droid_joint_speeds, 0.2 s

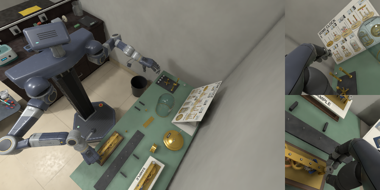R joints 67 81 -96 108 50 -64 56, 505 -275 92, 0 1 -100, 99 -12 -1, 13, tips 15 34 124, 24 62 125, 6 61 124, -10 42 56, -22 41 51. L joints 100 80 -71 125 51 -66 37, 438 418 258, 35 20 -91, -89 -21 -39, 96, tips 15 12 123, 21 -106 124, 4 -106 125, -13 -107 122, -28 -104 102. Torso joints 536. Base. Camera 780 -259 1108, -27 46 -85, 81 59 7

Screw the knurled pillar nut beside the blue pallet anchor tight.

[-0.71, -0.12, 0.14, -0.11, -0.52, -1.55, 2.05, 1.00, 0.000, 0.000, 0.000, 0.000, 0.000, 0.000, 0.000, 0.000, 0.000, -0.001, 0.006, -0.003, 0.000, 0.000, 0.000, -0.01, 0.02, 0.02, -0.01, 0.02, -0.01, 0.00, 0.00, 0.000, 0.000, 0.000, 0.000, 0.000, 0.000, 0.000, 0.000, 0.000, 0.000, 0.000, 0.000, 0.000, 0.000, 0.000, -0.007, 0.000, 0.000, 0.00]
